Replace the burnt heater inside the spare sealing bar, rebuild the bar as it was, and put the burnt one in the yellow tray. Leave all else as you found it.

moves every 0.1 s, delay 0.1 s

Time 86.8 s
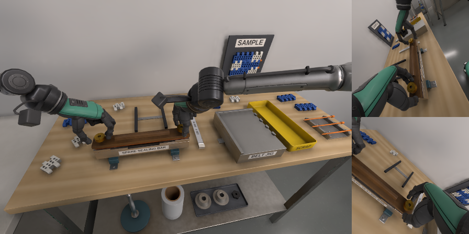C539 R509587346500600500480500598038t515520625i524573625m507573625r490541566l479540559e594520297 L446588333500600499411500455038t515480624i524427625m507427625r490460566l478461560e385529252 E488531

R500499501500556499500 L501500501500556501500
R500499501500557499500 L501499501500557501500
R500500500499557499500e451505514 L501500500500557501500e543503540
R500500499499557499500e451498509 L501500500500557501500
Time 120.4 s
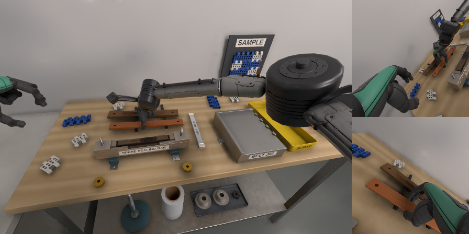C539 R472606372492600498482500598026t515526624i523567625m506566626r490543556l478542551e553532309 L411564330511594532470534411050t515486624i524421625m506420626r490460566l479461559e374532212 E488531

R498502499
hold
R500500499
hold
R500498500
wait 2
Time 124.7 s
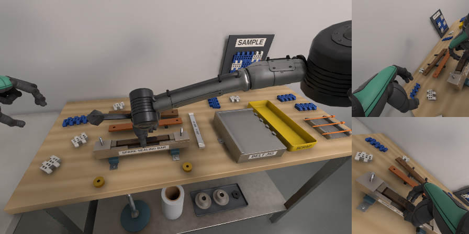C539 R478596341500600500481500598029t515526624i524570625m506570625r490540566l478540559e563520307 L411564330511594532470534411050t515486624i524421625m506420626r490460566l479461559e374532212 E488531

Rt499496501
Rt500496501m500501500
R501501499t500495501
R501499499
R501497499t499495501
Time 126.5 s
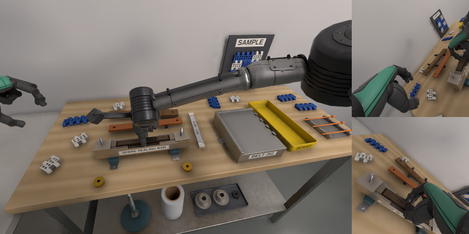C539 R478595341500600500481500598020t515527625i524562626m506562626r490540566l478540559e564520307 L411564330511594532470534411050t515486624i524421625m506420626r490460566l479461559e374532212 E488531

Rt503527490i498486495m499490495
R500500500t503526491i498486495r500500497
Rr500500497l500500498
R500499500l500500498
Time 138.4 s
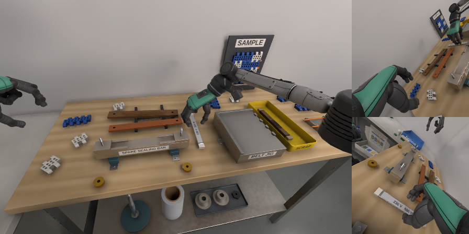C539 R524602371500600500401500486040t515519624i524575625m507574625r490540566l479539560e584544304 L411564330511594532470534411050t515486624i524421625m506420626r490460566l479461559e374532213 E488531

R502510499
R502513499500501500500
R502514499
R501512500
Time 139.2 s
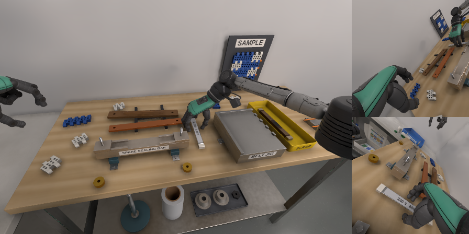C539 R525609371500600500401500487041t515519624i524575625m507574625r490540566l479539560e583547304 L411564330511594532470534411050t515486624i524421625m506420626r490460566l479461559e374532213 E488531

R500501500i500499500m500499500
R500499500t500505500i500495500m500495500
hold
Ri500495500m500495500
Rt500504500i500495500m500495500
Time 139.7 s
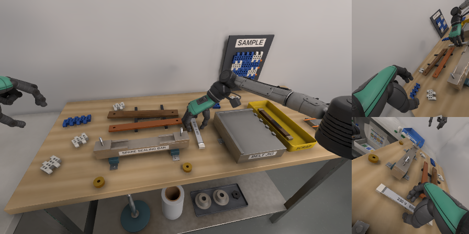C539 R525609370500600500401500487034t515522624i524571625m507570625r490540566l479539560e583547303 L411564330511594532470534411050t515486624i524421625m506420626r490460566l479461559e374532212 E488531

Ri500495500m500495500
Rt500503500i500495500m500495500
Rt500504500i500495500m500495500
Rt500504500i500495500m500495500
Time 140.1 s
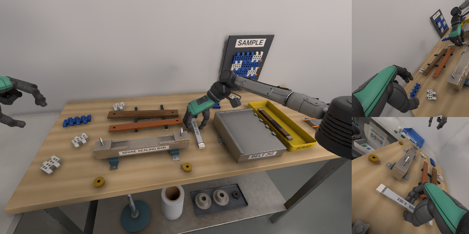C539 R525609370500600500401500487025t515525624i524565625m506565625r490540566l479539560e583547303 L411564330511594532470534411050t515486624i524421625m506420626r490460566l479461559e374532213 E488531

Rt500504500i500495500m500501500
Rt500501500i500499500m500499500
Rt501509498i499497499m499495498r500500499l500500499
Rt501517495i498492497m499491496r500500497l500500497
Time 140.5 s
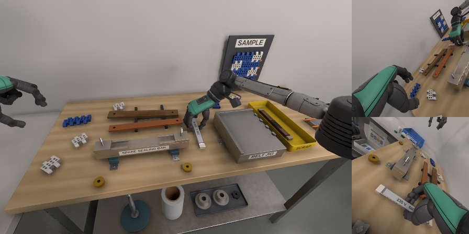C539 R525609370500600500401500487020t515527625i524562626m507563626r490540566l479539560e583547303 L411564330511594532470534411050t515486624i524421625m506420626r490460566l479461559e374532213 E488531

Rt502523492i498489496m499489495l501500497
Rr500500497
Rt502522493i498489496m500489496r500500497l501501497
Rl501499497
Rl501499498
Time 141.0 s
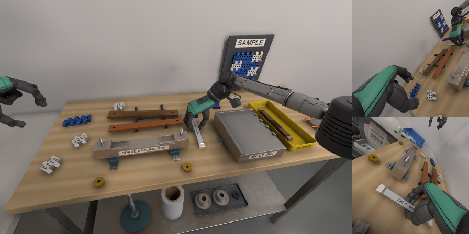C539 R525609370500600500401500487017t515529624i524561625m506561625r490540562l479539556e583547303 L411564330511594532470534411050t515486624i524421625m506420626r490460566l479461559e374532212 E488531

hold
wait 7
R500496499
R500493499
R500490500
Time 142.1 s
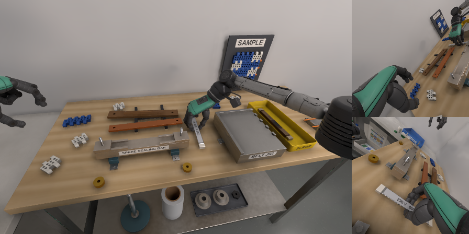C539 R525609370500600500401500487017t515529624i523561625m507561625r490540561l480538554e584547303 L411564330511594532470534411050t515486624i524421625m506420626r490460566l479461559e374532212 E488531

R500489500
R500487500
R500486500e502491500
R501487500
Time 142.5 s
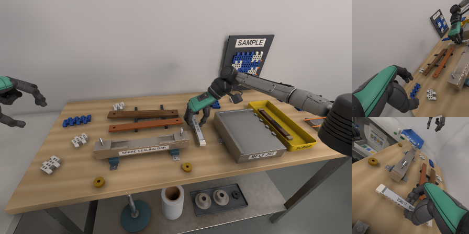C539 R525604370500600500401500487017t515529624i523561625m507561625r490540561l480538554e584545303 L411564330511594532470534411050t515486624i524421625m506420626r490460566l479461559e374532212 E488531

R501489500
R500493500
hold
R500499499
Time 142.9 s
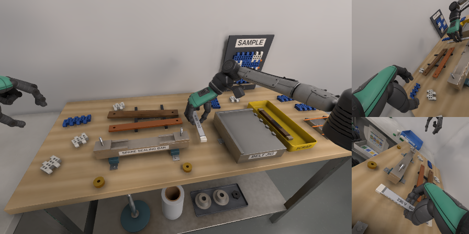C539 R525600370500600500401500487017t515529624i523561625m507561625r490540561l480538554e585543303 L411564330511594532470534411050t515486624i524421625m506420626r490460566l479461559e374532212 E488531

hold
R499497499
R494485496
R487471492
R482458488500501500500
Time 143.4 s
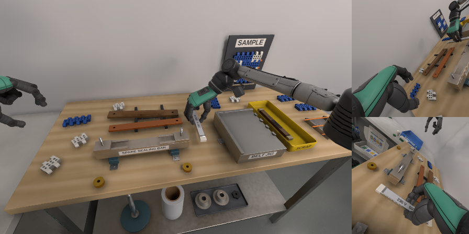C539 R524598370500600500401500487017t515529624i523561625m507561625r490540561l480538554e585542303 L411564330511594532470534411050t515486624i524421625m506420626r490460566l479461559e374532212 E488531

R478455486500503500500e504479499
R477464486500509500500
R478478486500515499500
R480490487500518500500
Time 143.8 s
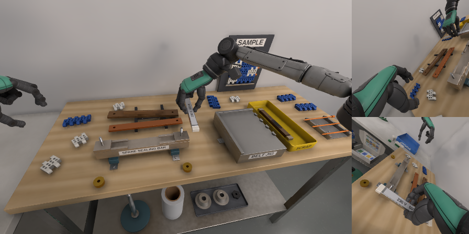C539 R515582365500600500400500493017t515529624i523561625m507561625r490540561l480538554e588534302 L411564330511594532470534411050t515486624i524421625m506420626r490460566l479461559e374532212 E488531

R482496488500519500500
R484499489500519500500
R484500489500519500500
R483500489500519500500e503489497
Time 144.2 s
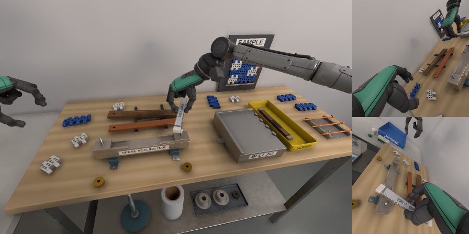C539 R507579360501600500402501520017t515529624i523561625m507561625r490540561l480538554e592531300 L411564330511594532470534411050t515486624i524421625m506420626r490460566l479461559e374532212 E488531

R483500489500520500500e500484498
R483499489500520500500e498486499
R483500489500520500500e495489501
R483500490500519500500e492487502
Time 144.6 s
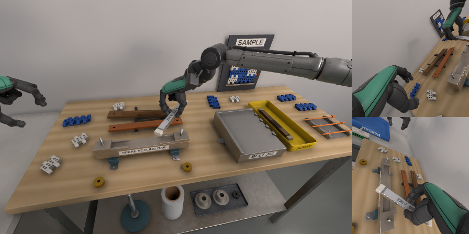C539 R501580356501600501410501543017t515529624i523561625m507561625r490540561l480538554e592526299 L411564330511594532470534411050t515486624i524421625m506420626r490460566l479461559e374532212 E488531

R484500490500519500500
R484500489500520500500
R484500489500520499500
R483499489500520499500
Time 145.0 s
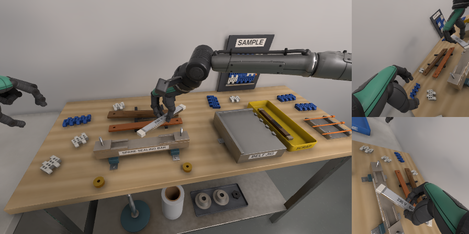C539 R493580351501600501428500569017t515529624i523561625m507561625r490540561l480538554e588521300 L411564330511594532470534411050t515486624i524421625m506420626r490460566l479461559e374532212 E488531

R483500489500520500500
R483500490500520500500
R484500490500519500500
R483499490501519500500e472492506
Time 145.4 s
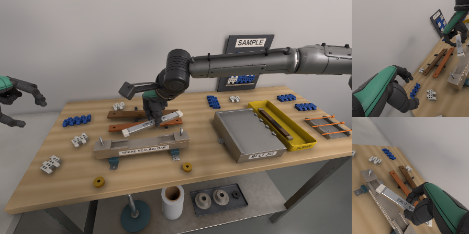C539 R486581347502600500450501587017t515529624i523561625m507561625r490540561l480538554e579518303 L411564330511594532470534411050t515486624i524421625m506420626r490460566l479461559e374532212 E488531

R484502489501519499500e469491505
R486512491500516499500
R490524493500511500500
R494526497500506500500
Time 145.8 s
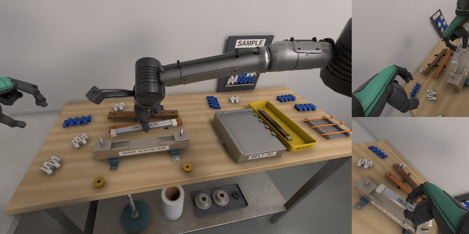C539 R480583343502600501475500597017t515529624i523561625m507561625r490540561l480538554e568516306 L411564330511594532470534411050t515486624i524421625m506420626r490460566l479461559e374532213 E488531

R498522498
R500512499
hold
hold
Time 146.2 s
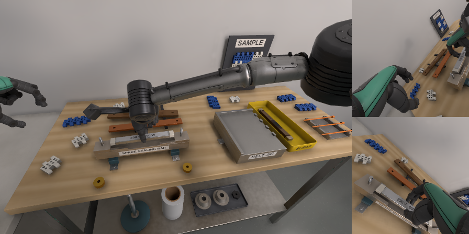C539 R478592342503600500480500598017t515529624i523561625m507561625r490540561l480538554e564520307 L411564330511594532470534411050t515486624i524421625m506420626r490460566l479461559e374532212 E488531

hold
hold
R501500499500501501500
hold
R501500499500501500500
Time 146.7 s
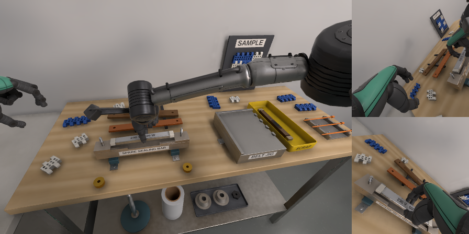C539 R478592342502600501480500598017t515529624i523561625m507561625r490540561l480538554e564520307 L411564330511594532470534411050t515486624i524421625m506420626r490460566l479461559e374532212 E488531

R500500499500501500500
R499502499
R500503499
R501503499
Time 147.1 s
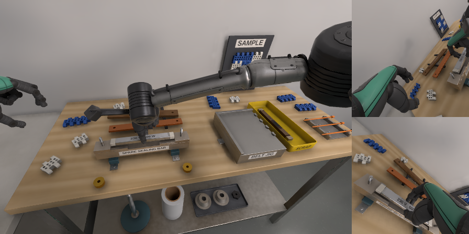C539 R478593342502600501481500598017t515529624i523561625m507561625r490540561l480538554e564521307 L411564330511594532470534411050t515486624i524421625m506420626r490460566l479461559e374532213 E488531

R501502499
R501502500
R500503501e498499500
R500503501e497499500
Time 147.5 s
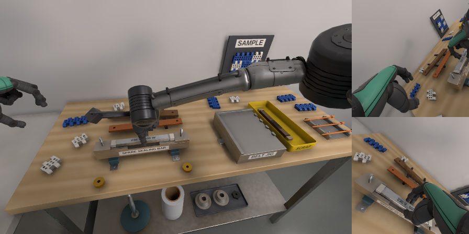C539 R478594341502600500482500598017t515529624i523561625m507561625r490540561l480538554e564521308 L411564330511594532470534411050t515486624i524421625m506420626r490460566l479461559e374532213 E488531

R499503500e499499500
R500502499
R500502499
hold
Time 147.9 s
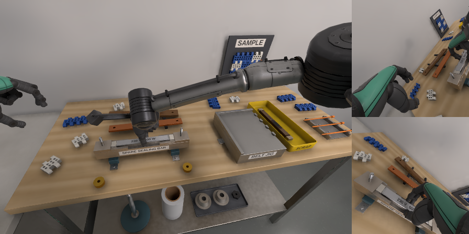C539 R478596342502600500481500598017t515529624i523561625m507561625r490540561l480538554e563521308 L411564330511594532470534411050t515486624i524421625m506420626r490460566l479461559e374532213 E488531

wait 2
R501502500t501511497i499495498m500495498l500499500
Rt501500500i500500501m500499500l500500501
Rt500499500i500501500m500501500l500501500
R500502500t500499500i500502500m500502500l500501500
Rt500499500i500503500m500503500
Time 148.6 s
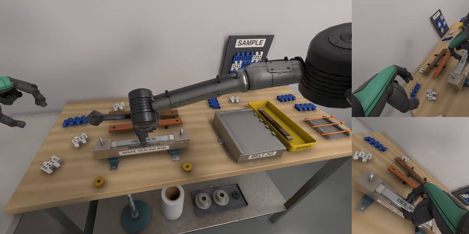C539 R478596342502600501481500598020t515527624i523561625m507562626r490540561l479538555e563521308 L411564330511594532470534411050t515486624i524421625m506420626r490460566l479461559e374532213 E488531

R500500500t500498500i500504500m500503500
R500492500t500492499i500512500m500512500r500500502l500500502
R500481502t500487500i500519500m500518500r500500503
R500470508499500501500t500489500i500515500m500514500r500501503
R499468517499500503500t500494500i500507500r500500502l501500502
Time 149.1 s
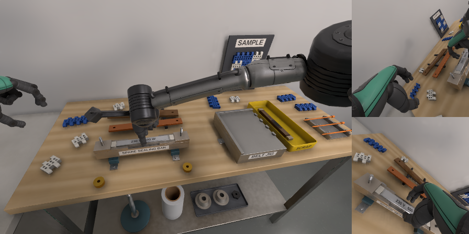C539 R478593342502600501481500598038t515520624i523572625m507573625r490540562l479539556e564520307 L411564330511594532470534411050t515486624i524421625m506420626r490460566l479461559e374532212 E488531

R498478531499499506500t500499500r500500502e504498499
R496494543499499507500r500500502e500508502
R496512545499500506500l500500501e494514504
R496525541499500504500l500500501
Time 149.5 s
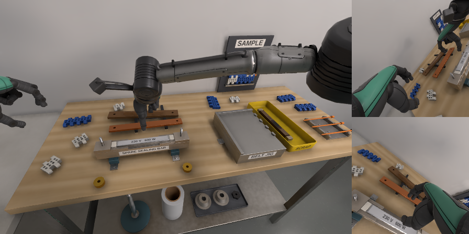C539 R477584354495600499481500598051t515514624i523579625m507580625r490540565l479538558e565519307 L411564330511594533470534411050t515486624i524421625m506420626r490460566l479461559e374532213 E488531

R497531535
R497531528l500501501
R497525521
R498518515
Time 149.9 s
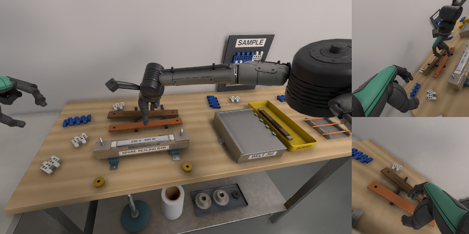C539 R476595369492600497481501598050t515514624i523579625m507580625r490540566l479539559e560528309 L411564330511594532470534411050t515486624i524421625m506420626r490460566l479461559e374532212 E488531

R499510508
R500504502
hold
hold
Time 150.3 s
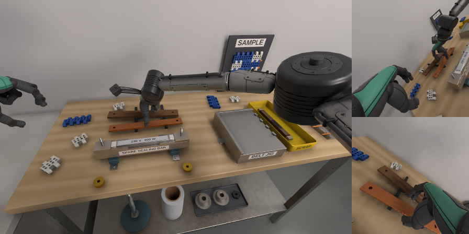C539 R475600373492600498481501598050t515514624i523579625m507580625r490540566l479539559e557531309 L411564330511594532470534411050t515486624i524421625m506420626r490460566l479461559e374532212 E488531

R501504499t500505500i500496500m500495500
R501509499
R501513499t500505500i500496500m500495500
R501513499t500504500i500496500m500495500
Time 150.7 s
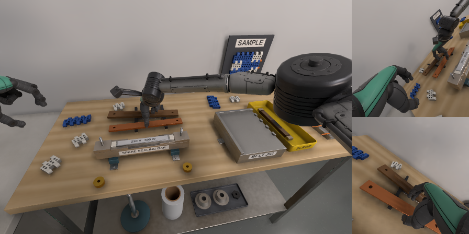C539 R475602373492600498481500598044t515517624i523577625m507576625r490540566l479539559e557532309 L411564330511594532470534411050t515486624i524421625m506420626r490460566l479461559e374532213 E488531

R501511499t500504500i500496500m500495500e498502500
R501508500i500496500m500495500
Rt500504500i500496500m500495500
Rt500504500i500496500m500495500
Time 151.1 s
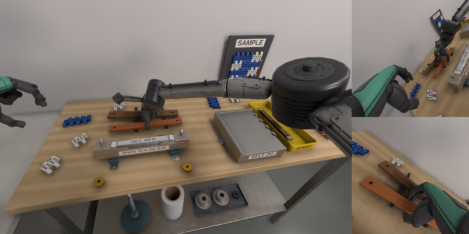C539 R476607373492600498481500598035t515522624i523572625m507570625r490540566l479539559e556534310 L411564330511594532470534411050t515486624i524421625m506420626r490460566l479461559e374532213 E488531

R500500500t500504500i501496500m499500500
Rt500499500i500496500
Rt500501499i500501500m500498499
Rt501515496i499494498m500491497r500500499l500500499
Rt503530490i498487496m500484494r500500497l500500497
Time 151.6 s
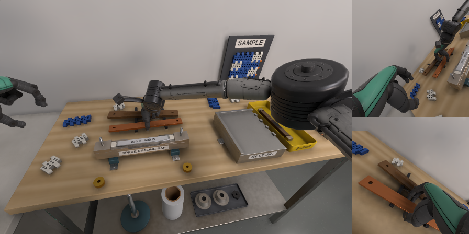C539 R476607373492600498481500598029t515525624i523568625m506568625r490540566l479539559e556534310 L411564330511594532470534411050t515486624i524421625m506420626r490460566l479461559e374532213 E488531

Rt504538485i498481494m499480492l501500497
Rr500500497
Rr500500497l501501498
R500496500l501500498
R500491499r500500497l500500498
